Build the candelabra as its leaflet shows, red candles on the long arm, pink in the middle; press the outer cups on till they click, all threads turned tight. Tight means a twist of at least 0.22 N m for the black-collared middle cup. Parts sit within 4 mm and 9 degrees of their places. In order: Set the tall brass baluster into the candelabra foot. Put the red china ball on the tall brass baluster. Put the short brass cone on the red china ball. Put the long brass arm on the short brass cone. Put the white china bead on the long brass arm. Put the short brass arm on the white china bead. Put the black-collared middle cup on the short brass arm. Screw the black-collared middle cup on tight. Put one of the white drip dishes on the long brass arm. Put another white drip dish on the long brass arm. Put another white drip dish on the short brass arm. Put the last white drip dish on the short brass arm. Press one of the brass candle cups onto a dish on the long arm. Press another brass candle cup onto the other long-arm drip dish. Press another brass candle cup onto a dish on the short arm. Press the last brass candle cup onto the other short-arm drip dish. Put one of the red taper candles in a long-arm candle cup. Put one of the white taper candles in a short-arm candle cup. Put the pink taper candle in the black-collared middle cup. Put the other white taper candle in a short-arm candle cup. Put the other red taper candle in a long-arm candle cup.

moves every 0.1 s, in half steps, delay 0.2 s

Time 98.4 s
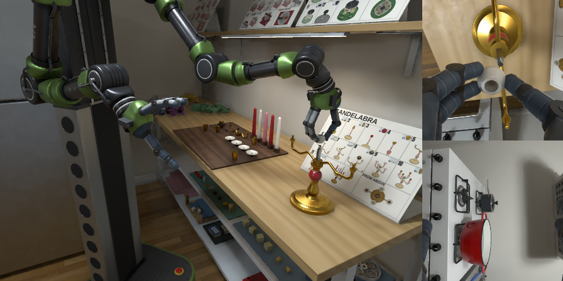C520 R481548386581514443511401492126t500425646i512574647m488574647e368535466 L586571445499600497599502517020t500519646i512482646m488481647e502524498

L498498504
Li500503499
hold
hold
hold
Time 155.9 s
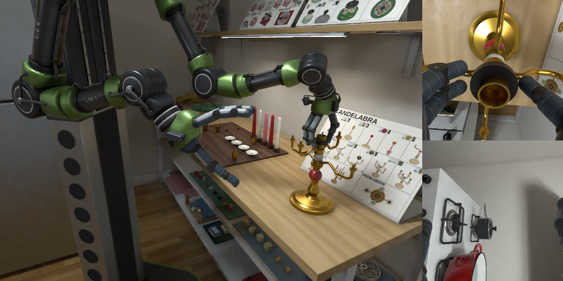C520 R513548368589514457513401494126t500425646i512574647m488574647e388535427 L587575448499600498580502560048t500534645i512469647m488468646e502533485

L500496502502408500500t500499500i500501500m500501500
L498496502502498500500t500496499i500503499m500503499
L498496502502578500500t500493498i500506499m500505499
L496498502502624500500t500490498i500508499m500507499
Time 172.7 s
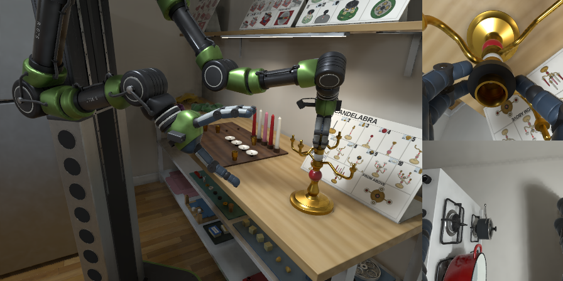C520 R513548368589514457513401494126t500425646i512574647m488574647e388535428 L588575448500600499558501582041t500530645i512472646m488471646e506530482

L496496500500642498500t500489498m500507499
L496496500500642496500
L496496500500634496500
L496496500498596496500
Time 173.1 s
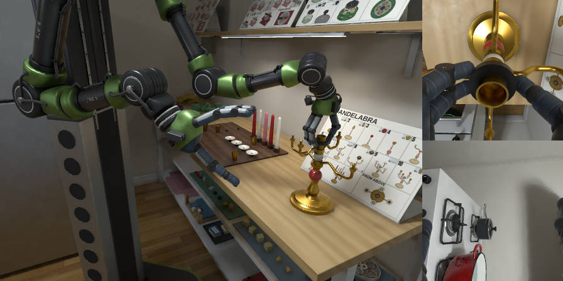C520 R513548368589514457513401494126t500425646i512574647m488574647e388535428 L588575448498600500599502513040t500531645i512473646m488473647e499537490

L496496500498552496500
Lt500490498i500503500m500505499
L496496500
Lm500504499
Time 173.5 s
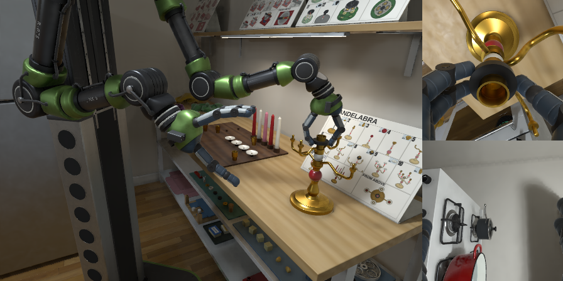C520 R513548368589514457513401494126t500425646i512574647m488574647e388535428 L588575448500600500596500471040t500531646i512473646m488473647e497539494

Lt500491498i500503499
hold
Li500502499
Lt500496499i500501500m500502500
Lt500499500i500500501m500501500
Lt500502500i500499500m500498500
Lt500503500i500497500m500497500
Lt500503500i500496500m500496500
Lt500505500i500492500m500493500
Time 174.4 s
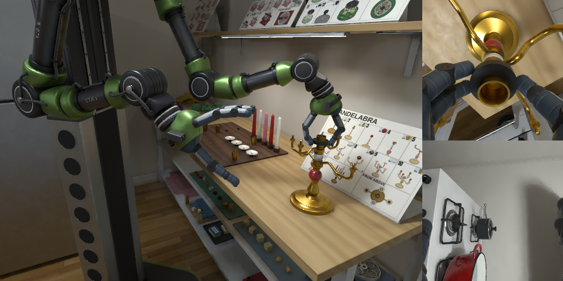C520 R513548368589514457513401494126t500425646i512574647m488574647e388535428 L588575448500600499596499471045t500533646i512472646m488471647e497539494

hold
Lt500502500
hold
hold
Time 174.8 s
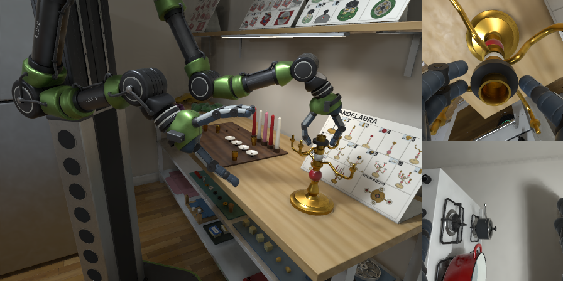C520 R513548368589514457513401494126t500425646i512574647m488574647e388535428 L588575448500600499596499471056t500538646i512465646m488465647e497539494

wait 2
L498500502500476502500
L498500502500432502500
L498500500500390502500
L498498500500368500500
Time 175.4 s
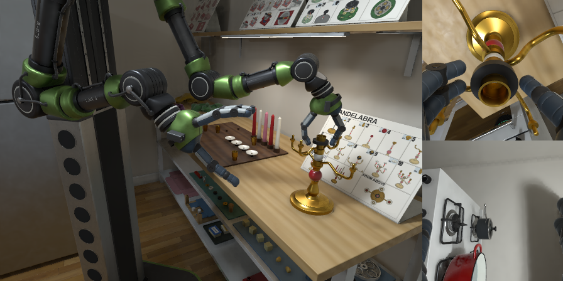C520 R513548368589514457513401494126t500425646i512574647m488574647e388535428 L588575448499600499599501484056t500538646i512464646m488464647e497538493

L500498500502360500500t500495500i500505500m500505500
L500496500502358500500
L500498500502358500500t500495500m500505500
L500498502502358500500t500494500i500505500m500505500
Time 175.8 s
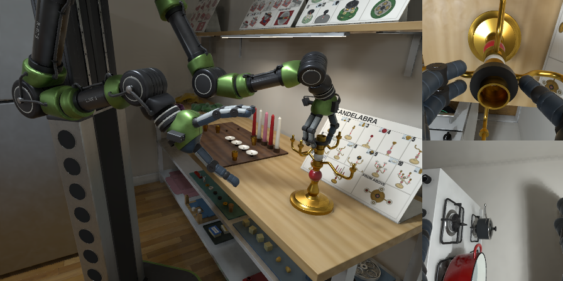C520 R513548368589514457513401494126t500425646i512574647m488574647e388535428 L587575448499600498580502559050t500534646i512467646m488467647e503533485

L500496504502408500500t500498500i500501500m500501500
L498496504502498500500t500495499i500503500m500503500
L496498502502578500500t500492498i500505499m500505499
L496498502502624500500t500490497i500507498m500507498
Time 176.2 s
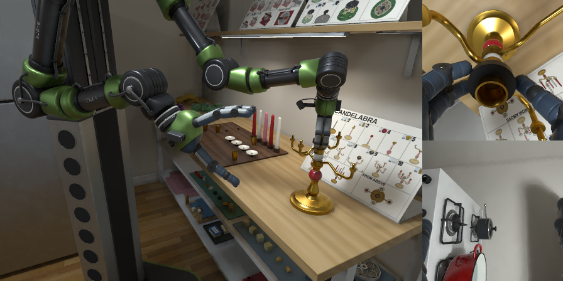C520 R513548368589514457513401494126t500425646i512574647m488574647e388535428 L588575448500600499537501593044t500531646i512470647m488470647e509527480

L496496502500638498500
L496496502500642498500t500490498i500507499m500508499
L496496500500642496500t500489498m500507499
L496496500500642496500i500505500
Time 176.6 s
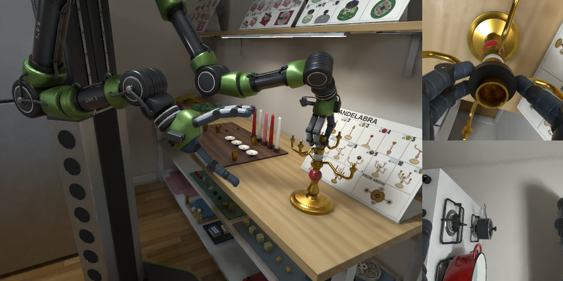C520 R513548368589514457513401494126t500425646i512574647m488574647e388535428 L588575448499600499590502543040t500530645i512473646m488473646e501535487

L496496500498618496500
L498496500498574496500t500489498i500503500m500505499
Lt500490498i500502499m500504499
Lt500491498
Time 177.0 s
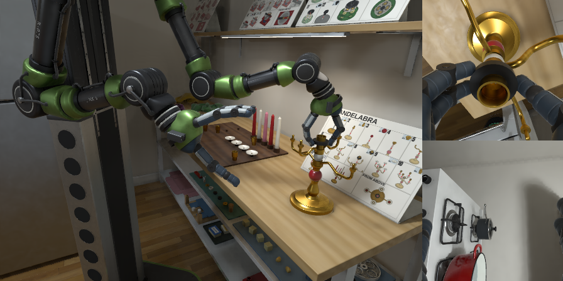C520 R513548368589514457513401494126t500425646i512574647m488574647e388535428 L588575448500600500597500475040t500531646i512474646m488473647e497538493

Lt500492498i500502499m500503499
Lt500493498
Lt500492498m500504499
Lt500491498m500505499
Lt500493498m500504499
Lt500498500i500501500m500501500
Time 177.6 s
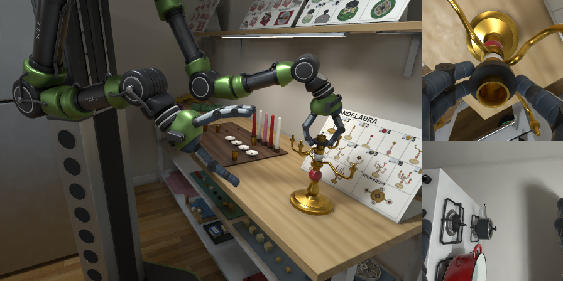C520 R513548368589514457513401494126t500425646i512574647m488574647e388535428 L588575448500600500596500471041t500531646i512473646m488472647e497538494

Lt500501500i500499500m500499500
Lt500502500i500498500m500498500
Lt500503500i500496500m500496500
Lt500504500i500495500m500495500
Lt500505500i500493500m500493500
Lt500503500m500495500
hold
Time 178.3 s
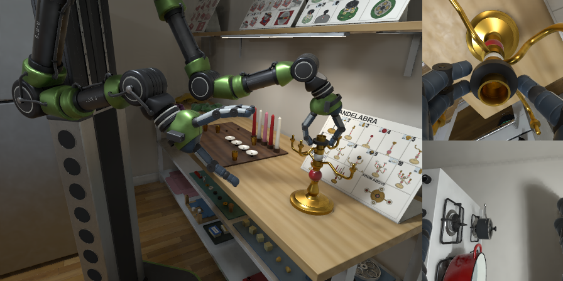C520 R513548368589514457513401494126t500425646i512574647m488574647e388535428 L588575448500600500596500471049t500535646i512469646m488468647e497538494

hold
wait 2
L498500502500492500500
L496500502500454502500
L496500502500410502500
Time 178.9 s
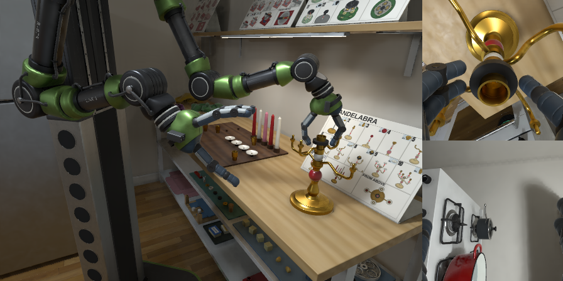C520 R513548368589514457513401494126t500425646i512574647m488574647e388535428 L588575448500600500596500472055t500537646i512465646m488465647e497538494

L498498500500376500500
L500498500500364500500t500496500i500504501m500504500
L500498500502360500500t500495500m500505500
L500498502502358500500t500495500i500505500m500505500
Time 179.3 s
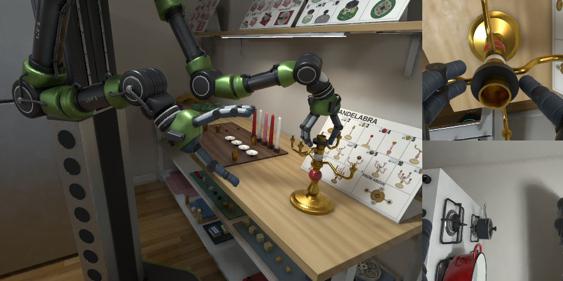C520 R513548368589514457513401494126t500425646i512574647m488574647e388535428 L587576448499600499595501532054t500536646i512465646m488465647e499536489

L500498502502358500500t500495500i500505500m500505500
L500496502502374500500t500498500i500501500m500501500
L498496502502452500500t500496499i500503499m500503499
L498496502502540500500t500493498i500505499m500505499
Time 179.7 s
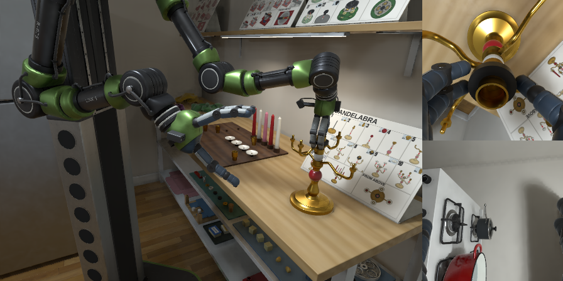C520 R513548368589514457513401494126t500425646i512574647m488574647e388535428 L588576448500600498542501591044t500531646i512470647m488470647e509528481

L496498502502606500500t500491497i500506498m500506498
L496496502500632498500t500492498i500505499
L496496502500640498500t500490498i500506499m500507499
L496496502500642498500
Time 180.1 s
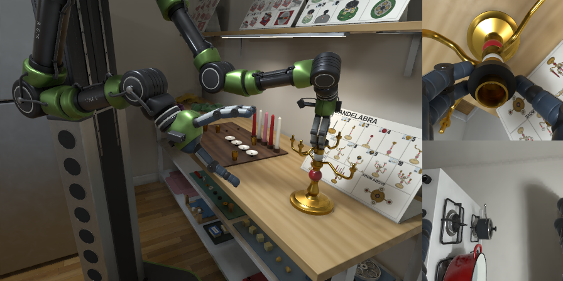C520 R513548368589514457513401494126t500425646i512574647m488574647e388535428 L588576448499600499573501569040t500530645i512473646m488472646e504532484

L496496502500644496500
L496496500500636496500
L498496500498596496500
L498496500498552496500
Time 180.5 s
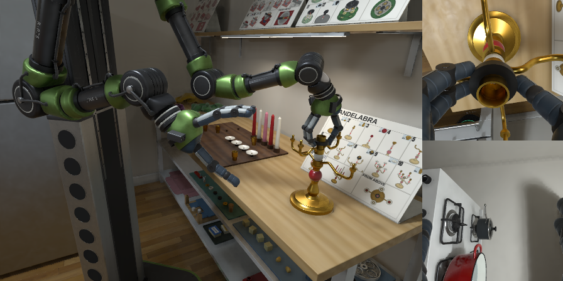C520 R513548368589514457513401494126t500425646i512574647m488574647e388535428 L588576448499600500600501493040t500530645i512474646m488473646e498538492

hold
hold
hold
hold
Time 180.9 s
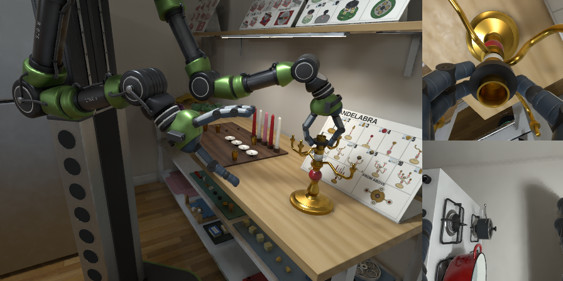C520 R513548368589514457513401494126t500425646i512574647m488574647e388535428 L588576448500600500596500471040t500530645i512474646m488473646e497538494

Lt500495499i500502500m500503500
Lt500501500i500501500m500501500
Lt500502500i500499500m500499500
Lt500503500i500497500m500497500
Lt500503500i500496500m500496500
Lt500505500i500492500m500493500
Lt500504500
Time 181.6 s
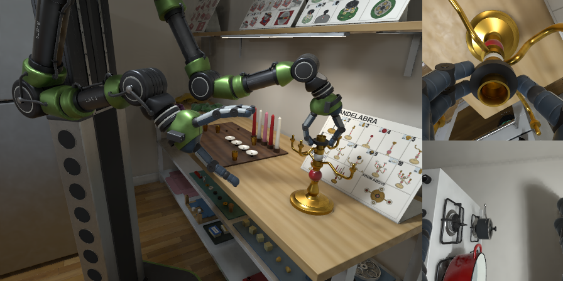C520 R513548368589514457513401494126t500425646i512574647m488574647e388535428 L588575448500600499596500471045t500533645i512472646m488471647e497538494

hold
hold
hold
Lm500499500
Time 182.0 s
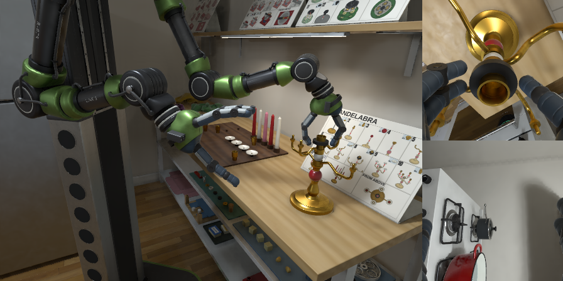C520 R513548368589514457513401494126t500425646i512574647m488574647e388535428 L588575447500600499596500470055t500537645i512465646m488465647e497538494

hold
L496498502500480500500
L496500502500444502500
L498500502500412502500
L500498500500394500500
L500498500500388500500
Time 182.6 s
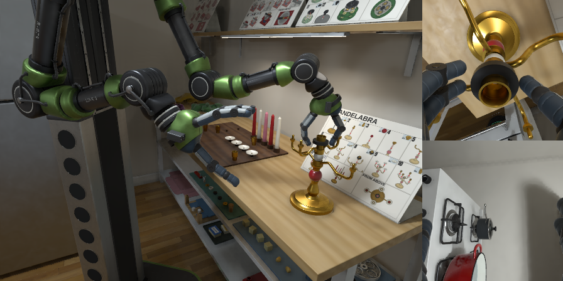C520 R513548368589514457513401494126t500425646i512574647m488574647e388535428 L587575448499600499600501496056t500537645i512465646m488464647e497538492

L500498500500388500500
L500498502502388500500t500495500i500505500m500505500
L498498502502388500500
L498496502502386500500t500495500m500505500
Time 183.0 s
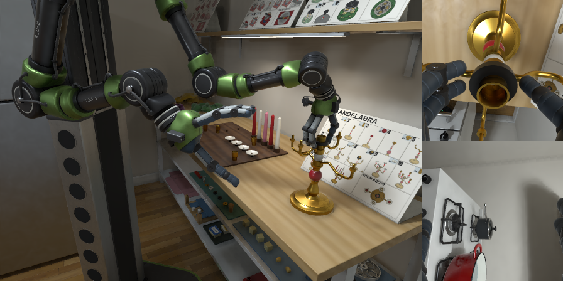C520 R513548368589514457513401494126t500425646i512574647m488574647e388535428 L588576448499600499582501558054t500537645i512465646m488465647e502533486

L498496502500386500500t500495500i500505500m500505500
L500496502502432500500t500499500i500500501m500501500
L500498502502512500500t500496500i500503500m500503500
L498498502500586500500t500493498i500505499m500506499
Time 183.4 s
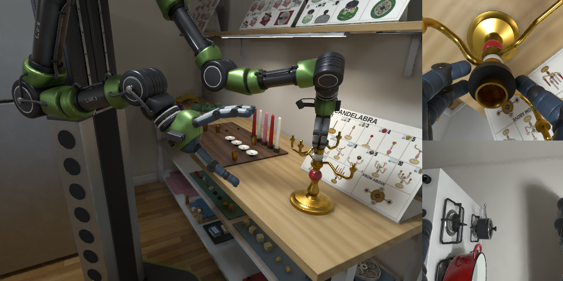C520 R513548368589514457513401494126t500425646i512574647m488574647e388535428 L588575448500600499533501594044t500531645i512471646m488470647e510527480

L496498502500626500500t500490497i500508498m500508498
L496498502500638498500
L496498500500642498500t500490498i500506499m500508499
L496496500500642496500m500507499
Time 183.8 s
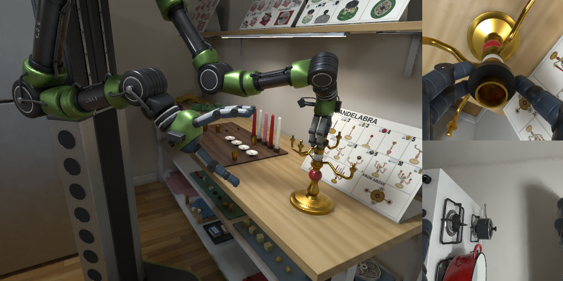C520 R513548368589514457513401494126t500425646i512574647m488574647e388535428 L588576448499600499580501561040t500530645i512473646m488472646e503533485

L496496500500642496500
L496496500498618496500i500504499
L498496500498574496500
hold
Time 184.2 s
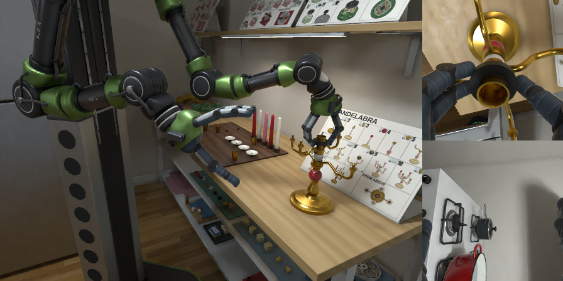C520 R513548368589514457513401494126t500425646i512574647m488574647e388535428 L588576448499600501599501485040t500531645i512474646m488473646e497538492

hold
hold
hold
Lt500492498i500503499m500504499
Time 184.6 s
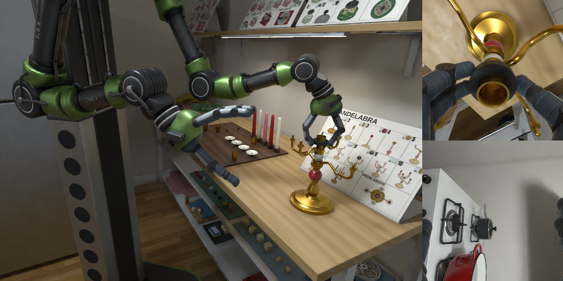C520 R513548368589514457513401494126t500425646i512574647m488574647e388535428 L588575448500600500596500471041t500531645i512473646m488472647e497538494

Lt500497500i500501500m500501500
Lt500501500i500499500m500499500
Lt500502500i500498500m500498500
Lt500503500i500497500m500497500
Lt500504500i500495500m500496500
Lt500506500i500493500m500493500
Lt500504500
Lt500501500m500496500
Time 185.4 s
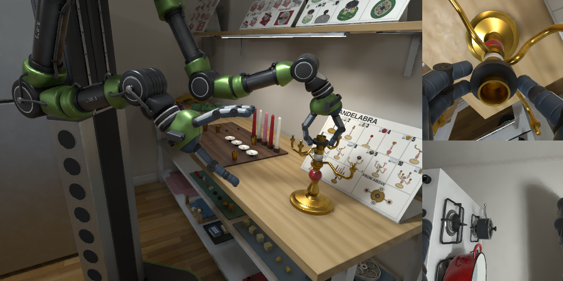C520 R513548368589514457513401494126t500425646i512574647m488574647e388535428 L588575448500600500596500471049t500535646i512469646m488469647e497538494

hold
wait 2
L496500502500492500500
L496500502500454502500
L496500502500410502500
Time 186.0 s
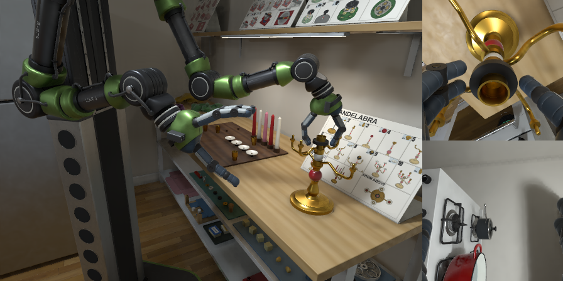C520 R513548368589514457513401494126t500425646i512574647m488574647e388535428 L588575448500600499596500471055t500537646i512465646m488464647e497538494

L500498500500376500500
L500498500500362500500t500496500i500504501m500504500
L500498500502360500500t500495500m500505500
L500498502502358500500t500495500i500505500m500505500
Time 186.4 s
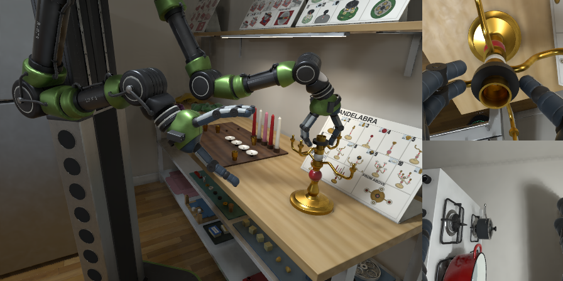C520 R513548368589514457513401494126t500425646i512574647m488574647e388535428 L587576448499600499598501522055t500537646i512465646m488464647e500536489

L500496502502358500500t500495500i500505500m500505500
L500496502502374500500t500499500i500501500m500501500
L498496502502452500500t500496499i500504499m500503499
L498498502502540500500t500492498i500505499m500505499
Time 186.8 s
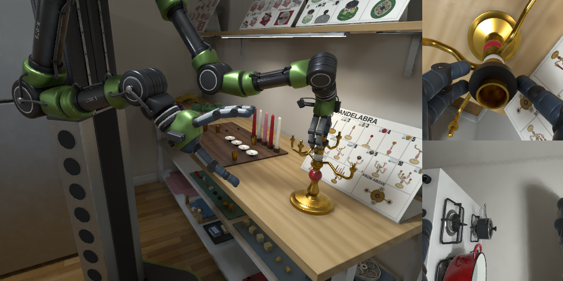C520 R513548368589514457513401494126t500425646i512574647m488574647e388535428 L588576448500600498549502587044t500532646i512470647m488470647e509528481

L496498502502606500500t500489497i500508498m500507498
L496496502500632498500
L496496502500640498500i500507499m500507499
L496496502500642498500t500490498m500506499
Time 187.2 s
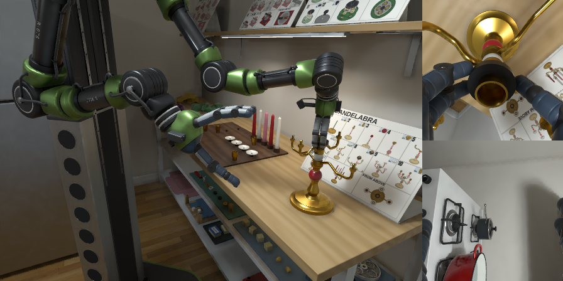C520 R513548368589514457513401494126t500425646i512574647m488574647e388535428 L588576448499600499565501576041t500530645i512472646m488472646e504532484

L496496500500644496500
L496496500500636496500
L496496500498596496500
L496496500498552496500
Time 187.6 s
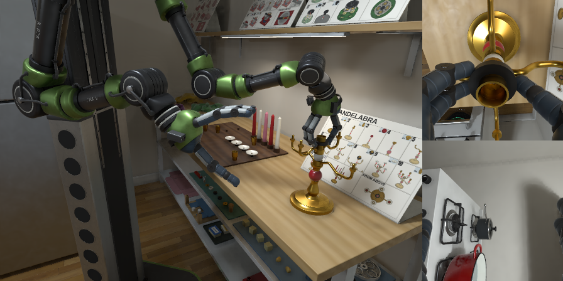C520 R513548368589514457513401494126t500425646i512574647m488574647e388535428 L588576448499600500600501503041t500531645i512473646m488473646e498538492

hold
hold
hold
hold
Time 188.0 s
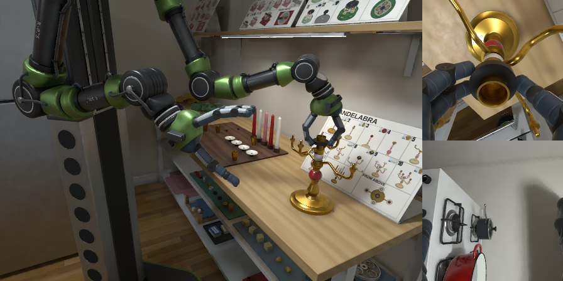C520 R513548368589514457513401494126t500425646i512574647m488574647e388535428 L588576448500600500596500471041t500531645i512473646m488473646e497539494

Lt500494499i500503500m500502500
Lt500501500i500501500m500501500
Lt500502500i500498500m500498500
Lt500503500i500497500m500497500
Lt500503500i500496500m500496500
Lt500505500i500493500m500493500
L500498502
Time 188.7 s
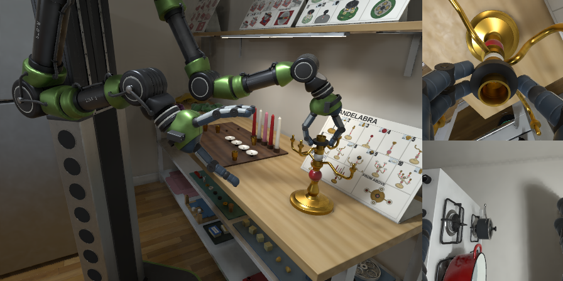C520 R513548368589514457513401494126t500425646i512574647m488574647e388535428 L588575448500600499596500471046t500534646i512471647m488471646e496539494

Lt500501500i500495500
hold
Lt500499500
Lm500499500
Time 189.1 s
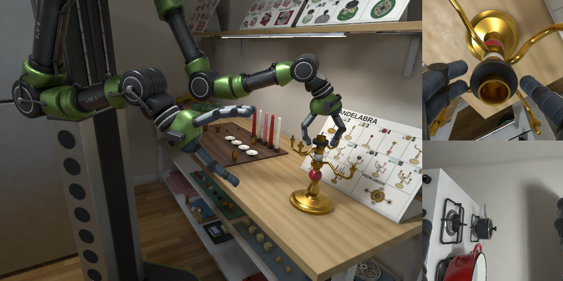C520 R513548368589514457513401494126t500425646i512574647m488574647e388535428 L588575448500600499596500471055t500537646i512465647m488465646e497539494

hold
L496500502500474500500
L496500502500430502500
L498500500500390502500
L500498500500368500500
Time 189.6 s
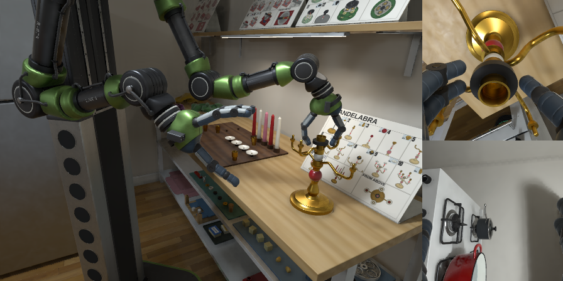C520 R513548368589514457513401494126t500425646i512574647m488574647e388535428 L588576448500600499599500485056t500537646i512464647m488465646e497538493

L500498500502362500500t500495500i500505500m500505500
L500496500502360500500
L500496500502358500500t500495500i500505500
L500496502502358500500t500495500i500505500m500504500
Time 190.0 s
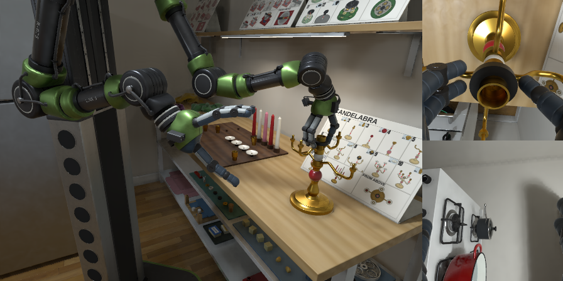C520 R513548368589514457513401494126t500425646i512574647m488574647e388535427 L587576448499600499581501559050t500534646i512467647m488467646e502533485

L498496504502408500500t500498500i500501500m500501500
L498498504502496500500t500496499i500503499m500502500
L498498502502578500500t500493498i500505499m500504499
L496498502500624500500t500490498i500508499m500507499
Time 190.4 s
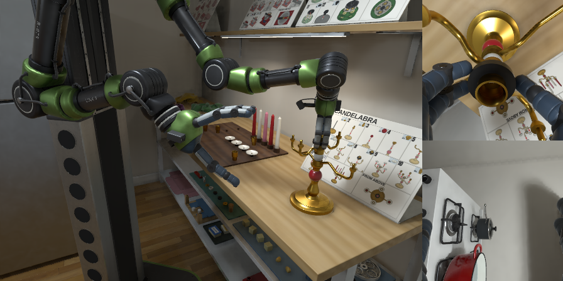C520 R513548368589514457513401494126t500425646i512574647m488574647e388535428 L588575448500600499537501593044t500531646i512470647m488470646e509527480

L496498502500638498500t500492498
L496498502500642498500t500490498i500506499m500507499
L496498500500642496500
L496496500500642496500
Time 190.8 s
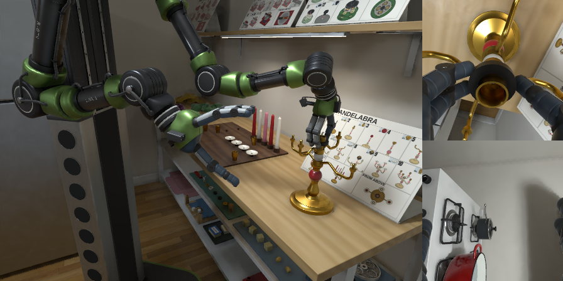C520 R513548368589514457513401494126t500425646i512574647m488574647e388535428 L588576448499600499590501543040t500530645i512473646m488472646e501535487

L496496500498616496500
L498496500498572496500
hold
L496496500
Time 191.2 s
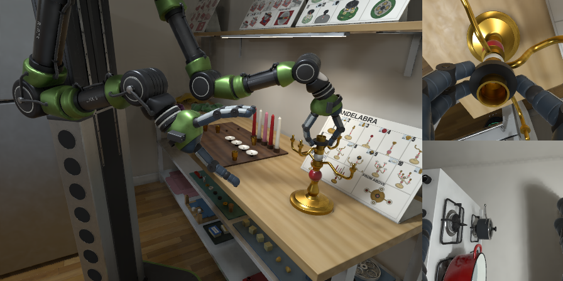C520 R513548368589514457513401494126t500425646i512574647m488574647e388535428 L588576448500600500597500475040t500530645i512474646m488473646e497538493

L496496500498504500500
Lt500491498i500504499m500505499
hold
hold
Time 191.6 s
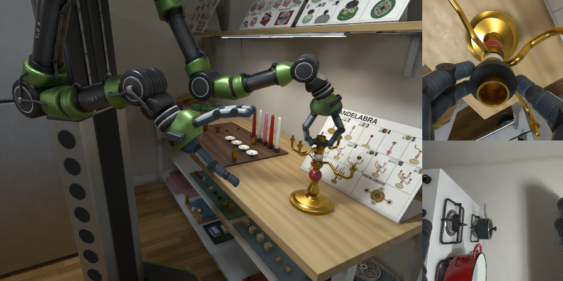C520 R513548368589514457513401494126t500425646i512574647m488574647e388535428 L588576448500600499596500471040t500530645i512474646m488473646e497539494

Lt500495499i500502499m500502499
L496498500t500499500i500501500m500501500
Lt500502500i500499500m500499500
Lt500503500i500497500m500497500
Lt500504500i500496500m500496500
Lt500505500i500492500m500493500
hold
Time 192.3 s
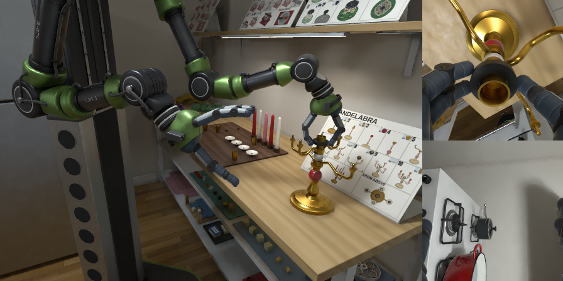C520 R513548368589514457513401494126t500425646i512574647m488574647e388535428 L588575448500600499596500471046t500534645i512471646m488470646e497539494

Lt500502500
L498498502
hold
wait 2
L498500502500474500500
